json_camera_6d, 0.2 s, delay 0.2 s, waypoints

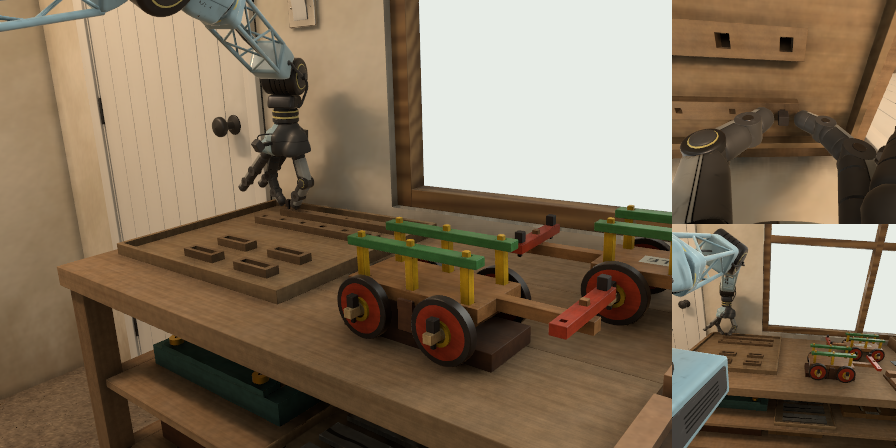R -111 -61 1453, 1 95 31, -75 -20 63, 22, tips 0 -24 176, 30 125 157, 0 22 178, -30 122 159. Camera 1181, -6 -96 -26
{"arm": {"position": [-0.111, -0.061, 1.453], "rotation": [-0.666, 0.238, -0.707, -0.746, -0.204, 0.634], "gripper": 0.022, "thumb": [0.000, -0.024, 0.176], "index": [0.030, 0.125, 0.157], "middle": [0.000, 0.022, 0.178], "ring": [-0.030, 0.122, 0.159]}}

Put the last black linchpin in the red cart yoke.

{"arm": {"position": [-0.111, -0.060, 1.453], "rotation": [-0.666, 0.240, -0.706, -0.746, -0.204, 0.634], "gripper": 0.022, "thumb": [0.000, -0.023, 0.175], "index": [0.030, 0.124, 0.157], "middle": [0.000, 0.022, 0.178], "ring": [-0.030, 0.126, 0.156]}}
